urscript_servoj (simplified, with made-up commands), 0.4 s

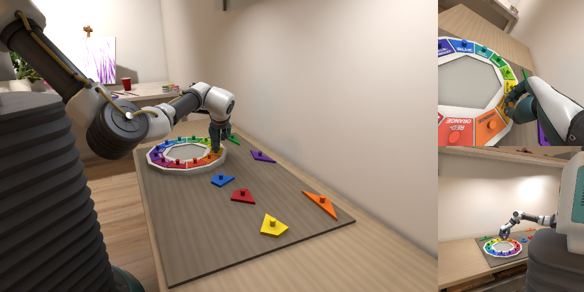R joints 6 40 93 60 -62 -30, 465 -394 46, 2 4 -100, 88 47 4, 6, tips 15 35 124, 23 55 125, 6 58 125, -10 40 63, -22 39 58. Torso joints 357. Base. Camera -254 -800 407, 81 44 -39, 47 -88 -3
servoj([0.1080, 0.6985, 1.6210, 1.0435, -1.0901, -0.5190])
rq_move(239)
set_thumb([0.015, 0.035, 0.124])
set_index([0.023, 0.055, 0.125])
set_middle([0.006, 0.058, 0.125])
set_ring([-0.010, 0.040, 0.063])
set_little([-0.022, 0.039, 0.058])
set_torso([0.357])
set_base([0.000, 0.000, 0.0000])

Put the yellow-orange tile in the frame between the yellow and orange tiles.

servoj([0.1027, 0.7087, 1.6341, 1.0481, -1.0904, -0.5079])
rq_move(209)
set_thumb([0.015, 0.028, 0.124])
set_index([0.023, 0.063, 0.125])
set_middle([0.006, 0.065, 0.126])
set_ring([-0.010, 0.040, 0.064])
set_little([-0.021, 0.039, 0.058])
set_base([0.000, 0.000, 0.0002])
